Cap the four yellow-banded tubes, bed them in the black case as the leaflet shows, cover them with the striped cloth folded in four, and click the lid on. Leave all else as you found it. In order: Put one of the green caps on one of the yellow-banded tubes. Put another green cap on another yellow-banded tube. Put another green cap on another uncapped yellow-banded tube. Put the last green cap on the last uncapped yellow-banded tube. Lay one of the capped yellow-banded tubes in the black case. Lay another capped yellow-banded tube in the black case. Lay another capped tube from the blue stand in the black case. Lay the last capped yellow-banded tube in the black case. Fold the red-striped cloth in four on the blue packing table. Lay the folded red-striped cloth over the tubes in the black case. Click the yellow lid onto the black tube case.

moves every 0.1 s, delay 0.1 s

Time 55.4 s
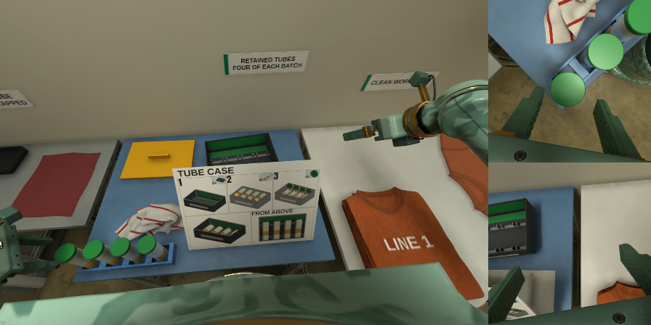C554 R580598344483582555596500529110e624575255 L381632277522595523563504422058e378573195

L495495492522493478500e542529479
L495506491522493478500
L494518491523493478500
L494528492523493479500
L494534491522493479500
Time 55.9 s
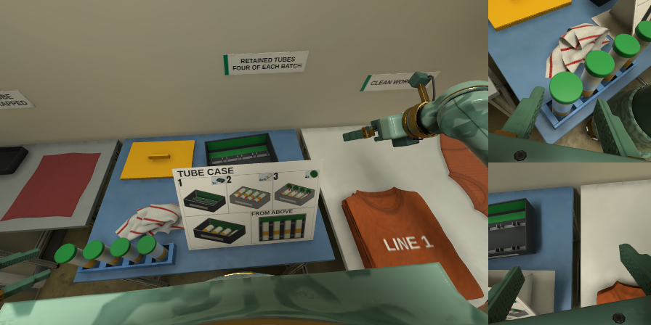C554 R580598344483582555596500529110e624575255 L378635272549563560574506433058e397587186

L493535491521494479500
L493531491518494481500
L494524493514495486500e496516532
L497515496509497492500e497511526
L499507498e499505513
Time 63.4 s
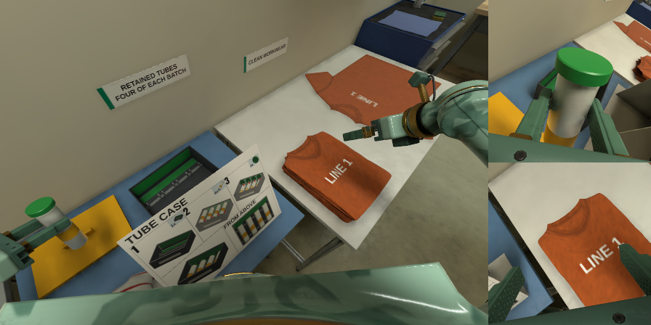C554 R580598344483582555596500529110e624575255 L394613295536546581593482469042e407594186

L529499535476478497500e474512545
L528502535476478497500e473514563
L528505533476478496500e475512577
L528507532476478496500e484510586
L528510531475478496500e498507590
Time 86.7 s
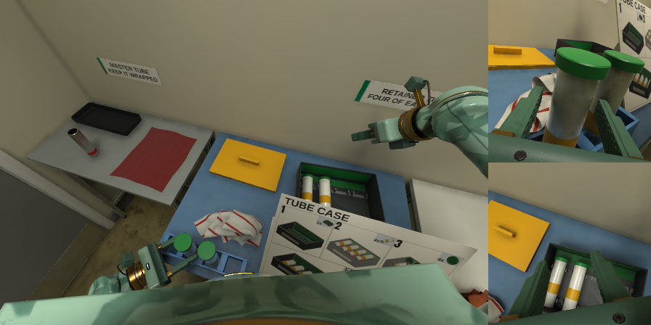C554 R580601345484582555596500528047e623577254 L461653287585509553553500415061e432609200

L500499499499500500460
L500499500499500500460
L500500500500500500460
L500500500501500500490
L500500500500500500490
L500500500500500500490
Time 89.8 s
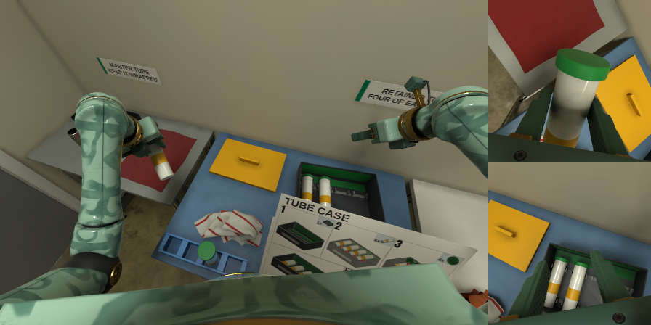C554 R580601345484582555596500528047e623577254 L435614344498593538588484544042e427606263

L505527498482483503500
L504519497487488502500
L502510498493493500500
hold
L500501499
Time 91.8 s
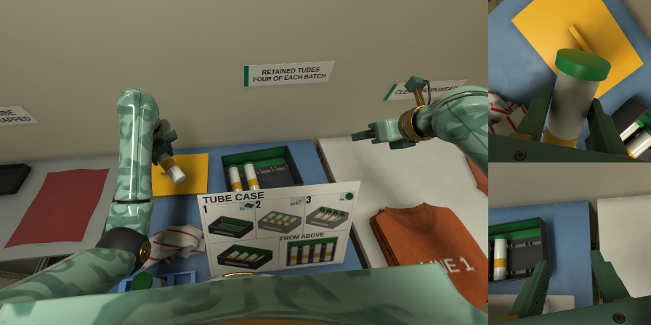C554 R580601345484582555596500528047e621577258 L436624344489599513575500566042e438601270

B496476419
B496476421
B496478425
B496479430
B497481437
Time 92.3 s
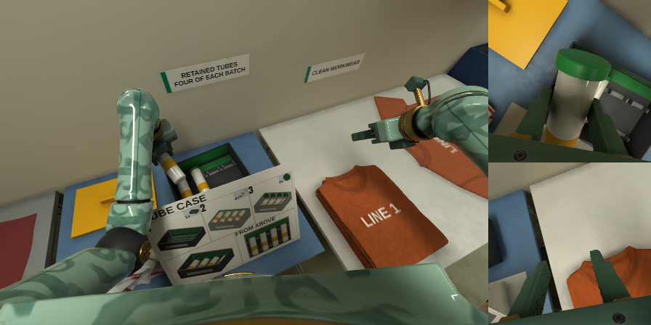C554 R580601345484582555596500528047e621577257 L436624344488598513575500566042e438601270

B498484445
B498486453
B499489462
L499500499 B499492473
B499495483
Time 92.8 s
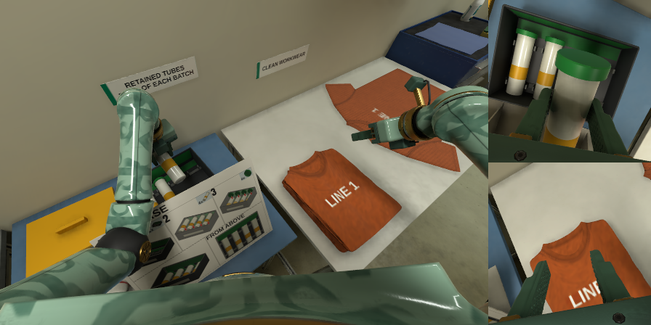C554 R580601345484582555596500528047e622577256 L436624344488598513575500566042e440602271

hold
hold
hold
hold
hold
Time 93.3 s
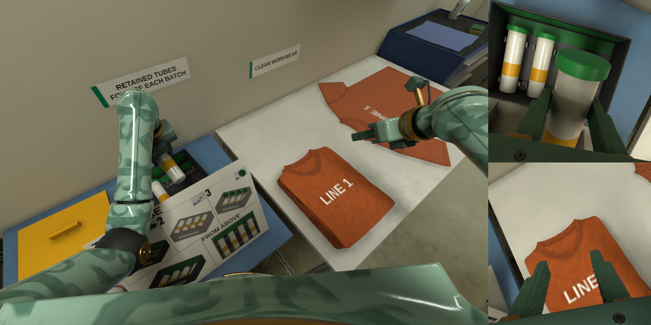C554 R580601345484582555596500528047e623577254 L436624344489599513575500566042e441602272

L495499497500499500500
L491499496
L492499497500499500500
hold
hold
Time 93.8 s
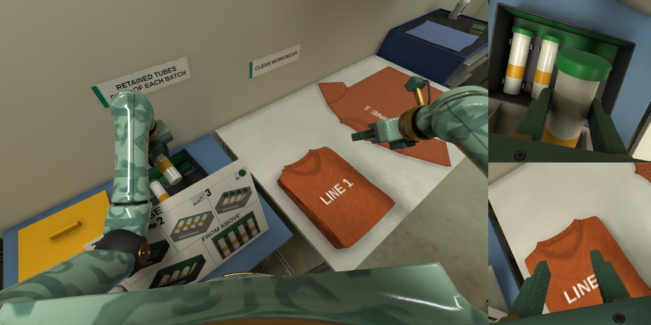C554 R580601345484582555596500528047e623577254 L433624343489599513574500567042e440602271

hold
hold
hold
L502497502
L505492508500501500500e498494509
L511484516500503500500e494488517
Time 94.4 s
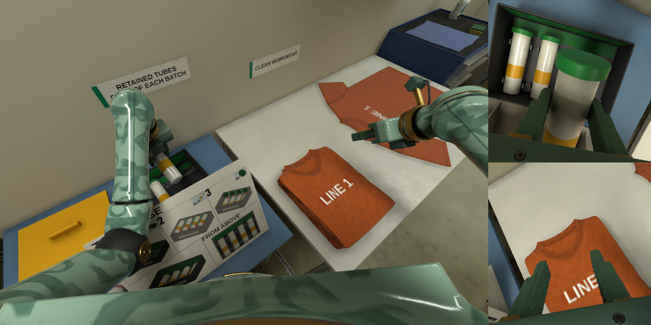C554 R580601345484582555596500528047e623577254 L434623344489599513574500567042e441602271

L516477522500506500500e490482524
L519474524501507500500e484479527
L519476520501506500500e474477525
L517482514501505499500e465476521
L513488508500504499500e459475517
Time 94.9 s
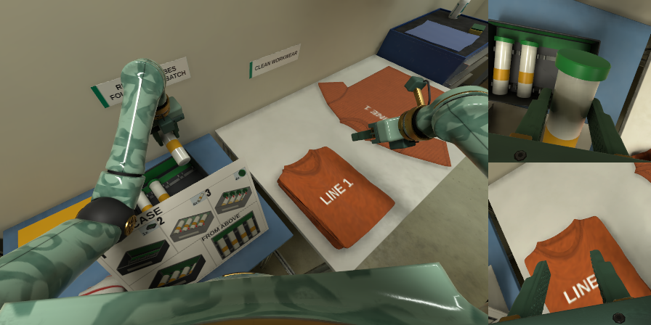C554 R580601345484582555596500528047e623577254 L443612354488598514580501560042e434593283

L508494502500503499500e457474513
L502500498e456474508
L495505494500499498500e457475503
L487509490500496498500e458477498
L482511488500493498500e461479494
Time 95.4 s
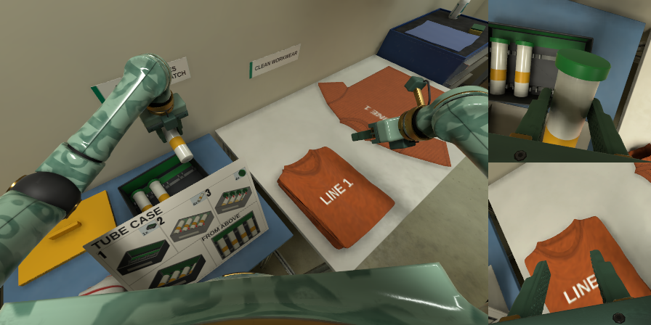C554 R580601345484582555596500528047e623577254 L444612354489598515581501559042e412579289

L480511487499492499500e467482493
L482509489499493499500e475486493
L489505492500496500500e484492495
L495501497500498500500
hold
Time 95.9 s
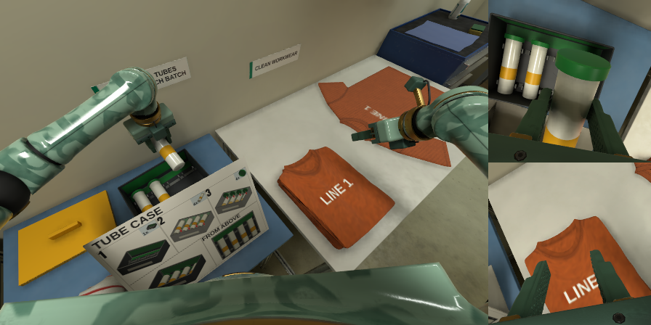C554 R580601345484582555596500528047e623577254 L436617349488598513574500567042e398571286

L500500500
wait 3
L500499499
L501499499
hold
hold
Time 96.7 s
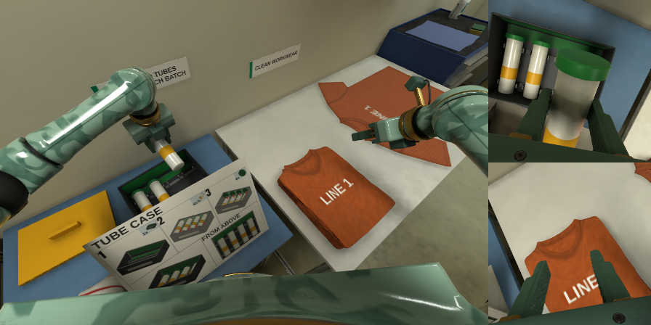C554 R580601345484582555596500528047e623577254 L435616349488598513574500567042e397571286

hold
L498511499499501498500
L497523499498501495500
L495537499497501491500
L494546500497502489500
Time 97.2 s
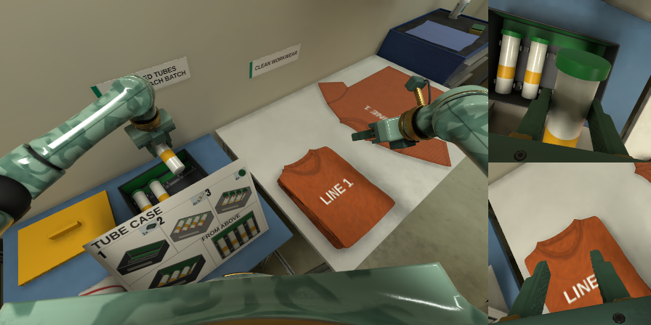C554 R580601345484582555596500528047e623577254 L435623349493599511575498567042e397573285

L493552499497502488500
L493553499497502489500
L494551499497502490500
L497549499498502492500
L498547499499501495500
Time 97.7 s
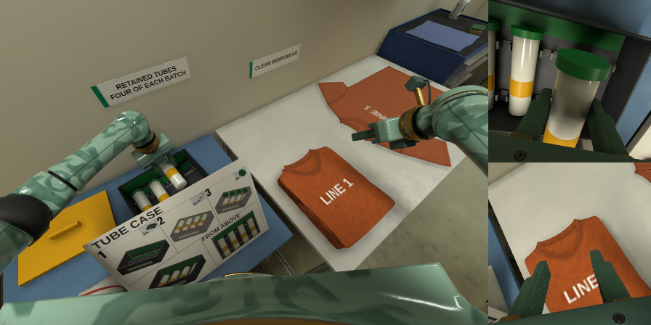C554 R580601345484582555596500528047e623577254 L432650348513599503576488564042e401583279

L500545499
L501540499
L501534498501500500500
L501524498
L501515499
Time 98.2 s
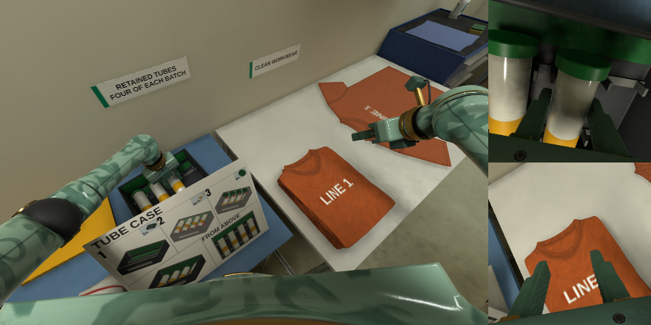C554 R580601345484582555596500528047e623577254 L431671348516599502576486564042e411588280

L499507499
hold
hold
hold
L498500499499501500510
L498500499499501500506
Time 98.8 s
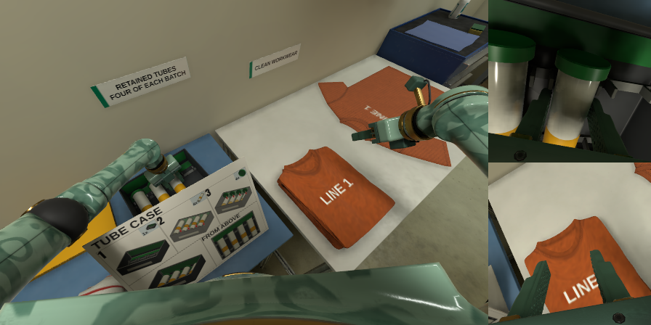C554 R580601345484582555596500528047e623577254 L432673348517599503575485564042e413589281

L498500499500501501500
L500499499
L500496499
L499490499
L497480499
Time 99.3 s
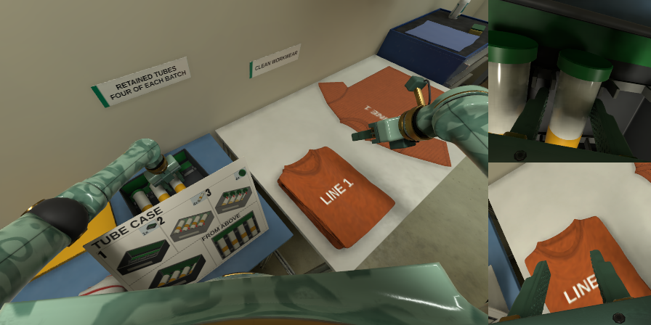C554 R580601345484582555596500528047e623577254 L432673348516599503576486564048e413589281

L496469498
L495461497
L495457496
L496461496
L497471497
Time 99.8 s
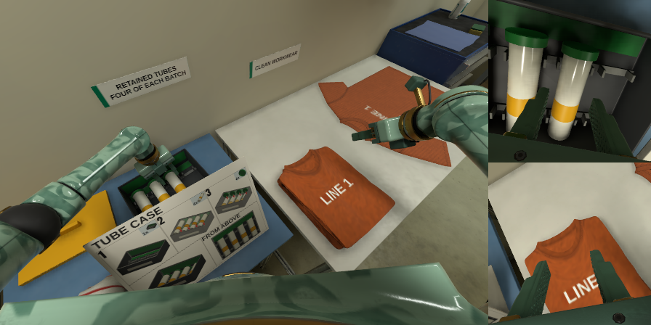C554 R580601345484582555596500528047e623577254 L430657346516599503576486564048e402587277

L499482499
hold
L500498500
hold
hold
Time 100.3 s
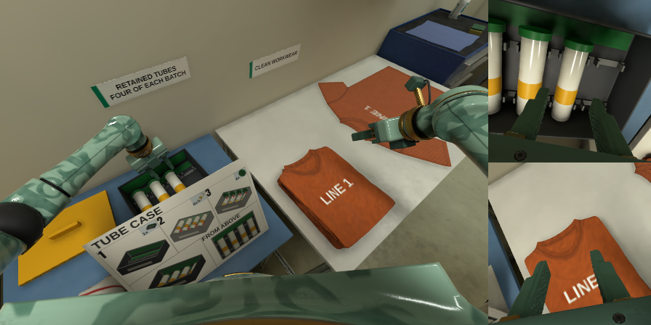C554 R580601345484582555596500528047e623577254 L429649346516599502576486564048e398584276

B499501501
B496505507
B492511515
B487517524
B482522531
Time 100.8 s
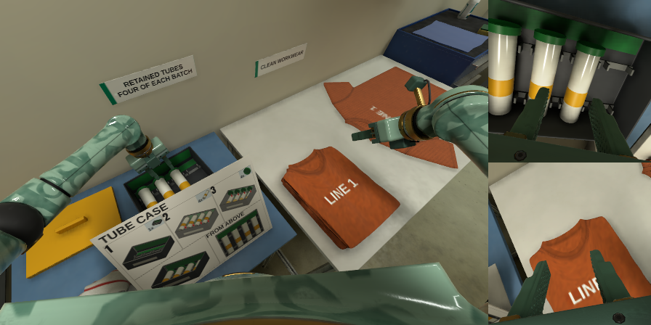C554 R580601345484582555596500528047e623577254 L429649345516599502576486564048e399584277

B478527538
B475531544
B473534549
B470536553
B468538556
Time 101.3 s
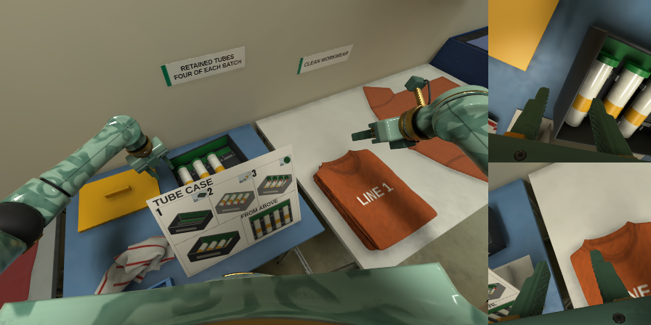C554 R580601345484582555596500528047e625577253 L429649346516599502576486564048e401584280

B468539556
B468539555
B469537554
B471535552
B473533548
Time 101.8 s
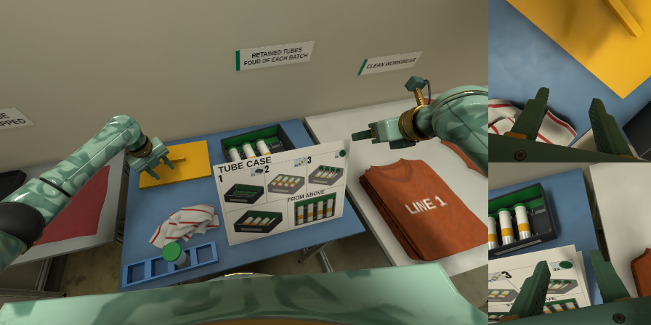C554 R581601345484582555596500528047e626577253 L429649346516599502576486564048e402584280

B476530542
B480525536
B484520529
B488515521
B493510512
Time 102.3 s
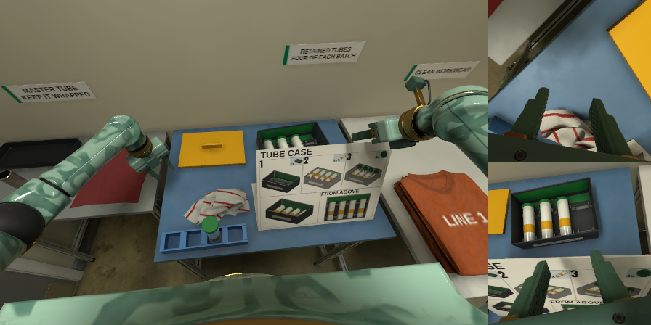C554 R581600345484582555596500528047e625577254 L429649346516599502576486564048e400584278

hold
hold
hold
hold
hold
